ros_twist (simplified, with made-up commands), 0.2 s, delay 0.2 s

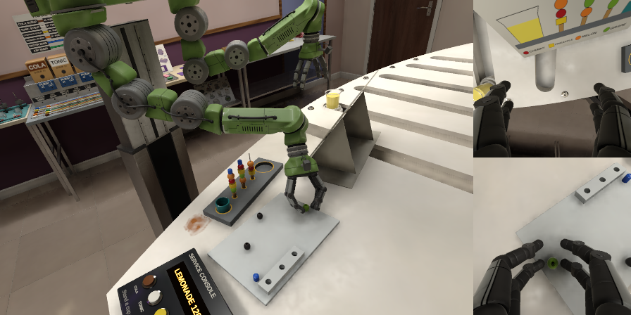R 643 -48 36, 36 -41 -84, -74 -67 0, 26, tips 18 -21 146, 18 21 147, -18 21 147, -18 -21 147. L 448 443 241, 0 0 -100, -28 -96 0, 126, tips 18 74 147, 18 -74 147, -18 -74 147, -18 74 147. Base. Camera 881 -604 595, -55 65 -52, 80 58 -14

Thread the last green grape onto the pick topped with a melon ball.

right_twist: {linear: {x: 0.000, y: 0.000, z: 0.000}, angular: {x: 0.00, y: 0.00, z: 0.00}}
right_gripper: {position: 0.012}
right_thumb: {thumb_x: 0.000, thumb_y: 0.014, thumb_z: -0.005}
right_index: {index_x: 0.000, index_y: -0.020, index_z: -0.009}
right_middle: {middle_x: 0.000, middle_y: -0.024, middle_z: -0.009}
right_ring: {ring_x: 0.000, ring_y: 0.024, ring_z: -0.009}
left_twist: {linear: {x: 0.000, y: 0.000, z: 0.000}, angular: {x: 0.00, y: 0.00, z: 0.00}}
left_gripper: {position: 0.126}
left_thumb: {thumb_x: 0.000, thumb_y: 0.000, thumb_z: 0.000}
left_index: {index_x: 0.000, index_y: 0.000, index_z: 0.000}
left_middle: {middle_x: 0.000, middle_y: 0.000, middle_z: 0.000}
left_ring: {ring_x: 0.000, ring_y: 0.000, ring_z: 0.000}
cmd_vel: {linear: {x: 0.000, y: 0.000}, angular: {z: 0.00}}
